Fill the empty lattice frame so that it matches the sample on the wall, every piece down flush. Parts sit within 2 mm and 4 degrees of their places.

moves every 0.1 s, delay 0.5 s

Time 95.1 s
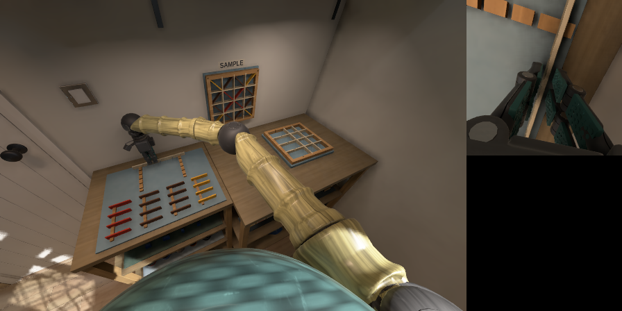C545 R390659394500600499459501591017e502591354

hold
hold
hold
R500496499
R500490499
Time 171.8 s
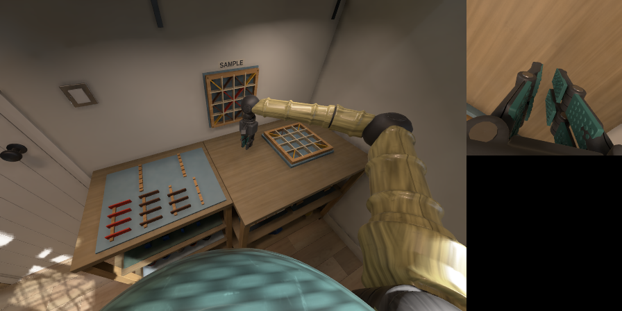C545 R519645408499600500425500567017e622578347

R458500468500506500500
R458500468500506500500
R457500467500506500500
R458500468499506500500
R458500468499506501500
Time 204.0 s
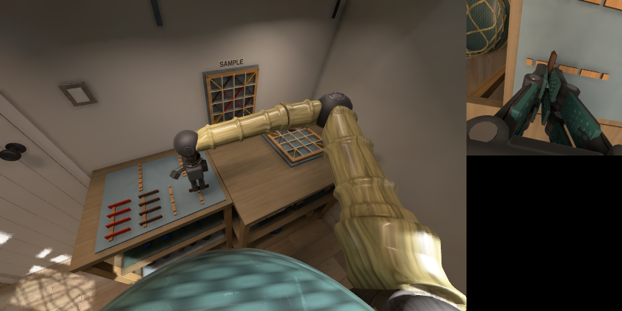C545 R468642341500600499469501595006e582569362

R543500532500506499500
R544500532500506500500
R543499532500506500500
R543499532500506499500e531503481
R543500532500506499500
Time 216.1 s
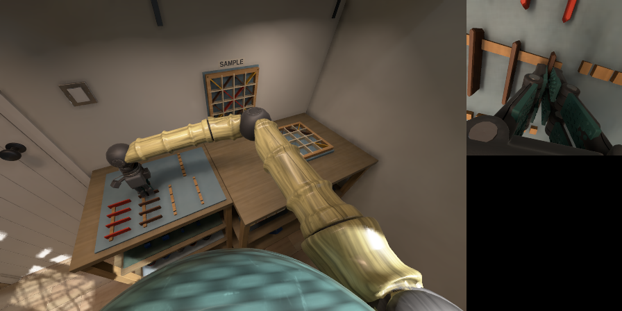C545 R403658343500600499459501591006e520580361

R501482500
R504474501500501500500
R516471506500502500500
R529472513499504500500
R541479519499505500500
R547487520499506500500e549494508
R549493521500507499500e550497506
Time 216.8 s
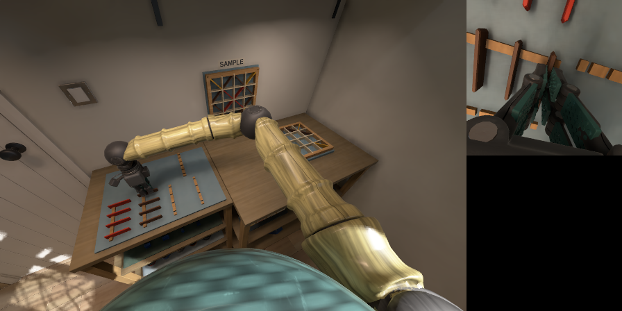C545 R403656343500600499459501591006e521578361

R549497522500507499500
R549499522499506499500
R549499522499506500500
R549500521500506500500e549501498
R549500521500506499500e548502496
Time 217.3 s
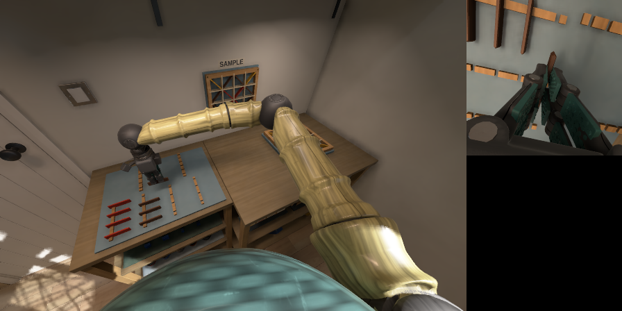C545 R420642350499600499466501594006e539571364

R549501521500507499500
R549500522500507499500
R549499522500506499500
R548500521499506500500e546501488
R548500521499507500500e544505487
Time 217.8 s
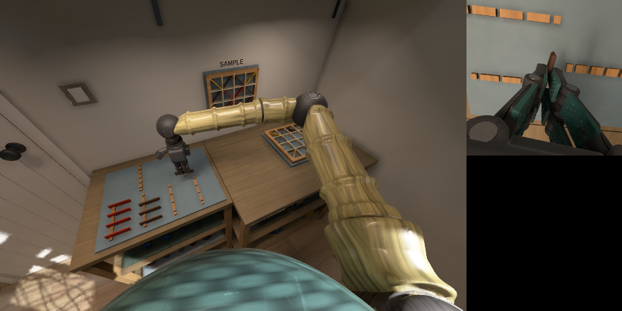C545 R447641362499600498477501597006e567570364

R549500522500507499500
R549500522500506499500
R548500521500506500500
R549499521500506500500e540502481
R549499521500507499500e535504482
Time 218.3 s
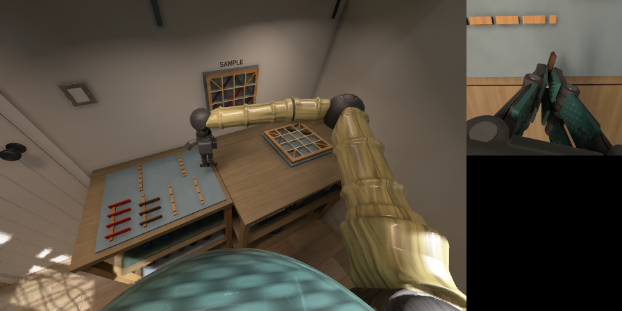C545 R474641373499600498489502599006e593569359

R549500522500507499500
R548500522500506500500
R549500521500506500500
R549499521500507499500e529502480
R549499522500507499500e526504481
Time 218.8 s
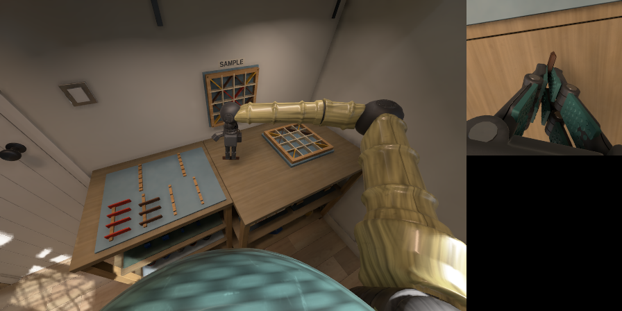C545 R501641385498600498502502600006e616570350

R548500522500506500500
R549500521501506500500
R548499521501506499500
R548499521500506499500
R548501521500507499500e516504485
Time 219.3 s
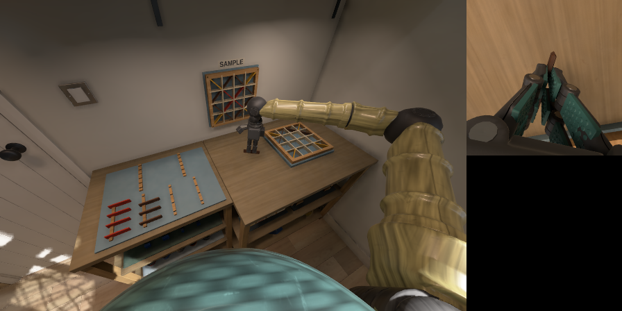C545 R529641396498600497514503599006e633571339

R549503521500507500500e515507486
R548504521500506500500e513504487
R544507520501506499500e510504490
R536511516501505499500
R522513509
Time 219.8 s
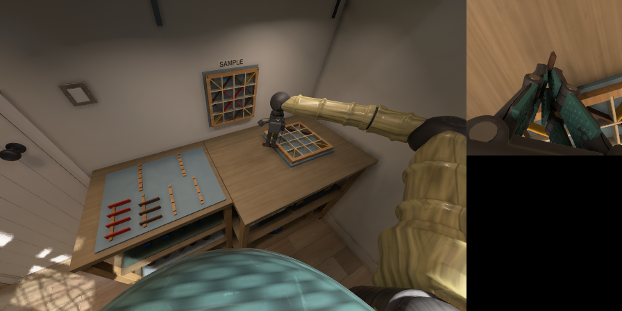C545 R555641408498600498526503597006e644571329

R509514503500501500500
R501509501
hold
hold
hold
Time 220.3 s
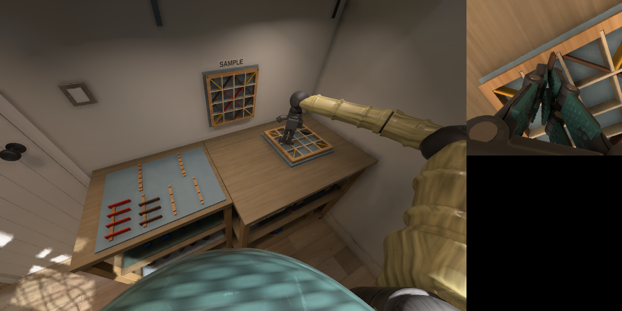C545 R580645419498600498537503593006e651575323

hold
hold
hold
R498499500
hold
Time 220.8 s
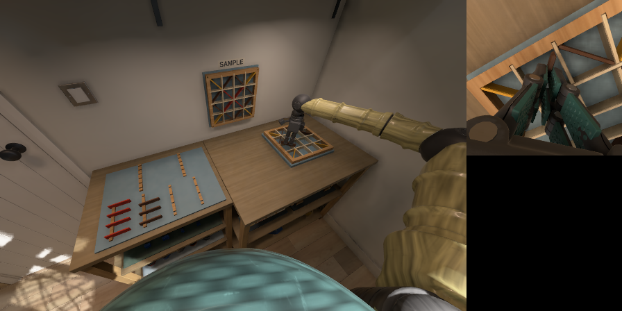C545 R583649420498600498538503593006e651576323

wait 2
R499502499500500499500
R499505499501500499500
R499505499
R499504500
R499504500
R499504500
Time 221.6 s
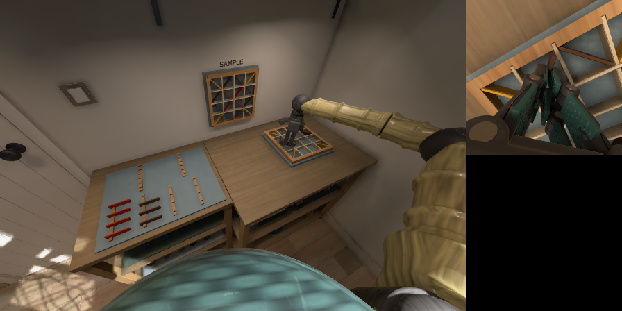C545 R582649420498600498538503593006e651576323

R499506499
R499507499
R499508500
R499507500
R499506500
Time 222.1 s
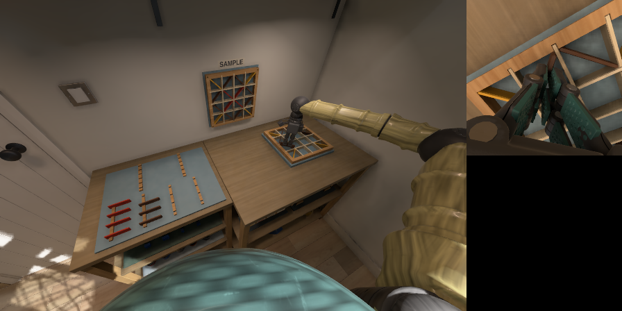C545 R582651420498600499538502593006e651577323

R499504499
R499502499
hold
hold
R499501499500500500510
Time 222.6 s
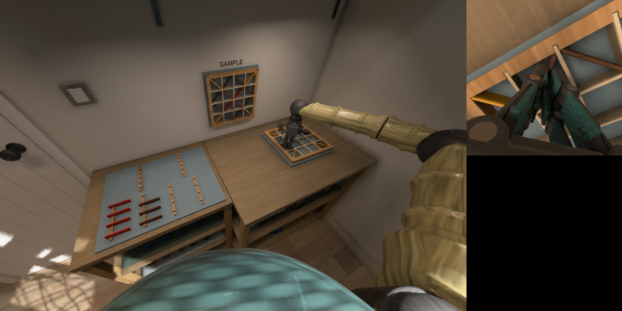C545 R582655420498600499538502592006e650578323

R499501499500500500504
R499495500
R499487500
R495479498500499500500
R488475493500498500500
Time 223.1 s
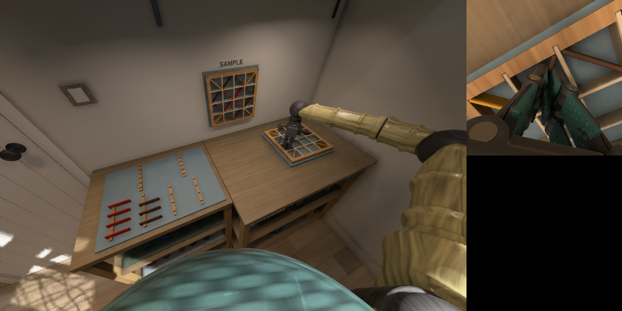C545 R582656420499600499538502592006e650578323

R476478488500497500500
R462484481500495500500e495497505
R453491476499494500507
R451495475499494500500
R450497475500493500500
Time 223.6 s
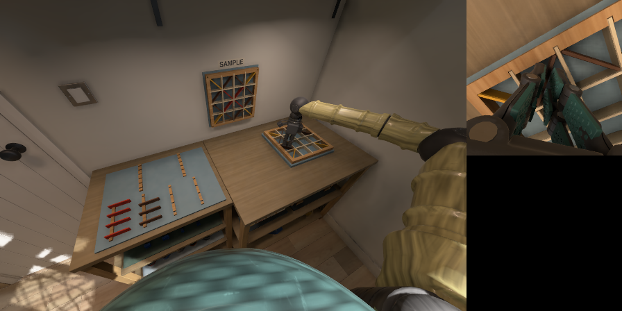C545 R581650419499600499537502593010e650576323

R450499475500493500500e484498515
R450499475500494500500e483502516
R451500475499494500500
R451500475499493501500
R450500475500493501500
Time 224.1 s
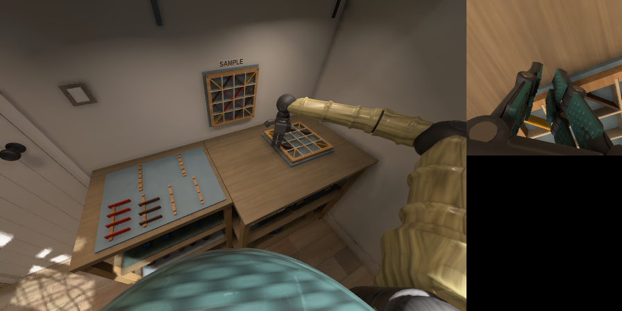C545 R559644408499600499528501596017e647573327

R450499475500493500500
R451500475500493500500e472500520
R451500475500494500500e470502520
R451500474500494501500e467502520
R450500474500493501500
